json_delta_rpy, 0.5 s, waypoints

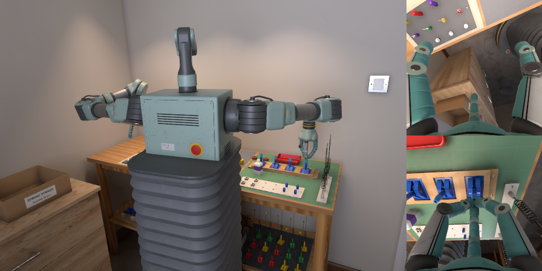R 586 -385 904, 0 0 -100, -64 -77 0, 1, tips 0 -9 147, 8 5 147, -7 4 147. L 374 439 1039, 0 0 -100, 0 -100 0, 142, tips 0 82 147, 71 -41 147, -71 -41 147. Base. Camera -825 -401 1446, 88 37 -30, 37 -93 -5

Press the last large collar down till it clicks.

{"right": {"position": {"x": 0.3, "y": -0.3, "z": -12.7}, "grip": 0.00, "thumb": {"thumb_x": 0.0, "thumb_y": 5.9, "thumb_z": -2.4}, "index": {"index_x": -6.5, "index_y": -4.3, "index_z": -2.7}, "middle": {"middle_x": 7.4, "middle_y": -4.2, "middle_z": -3.6}}, "left": {"position": {"x": 0.0, "y": 0.1, "z": -0.1}}, "base": {"forward": 0.0, "left": 0.1, "turn_left": 0.0}}
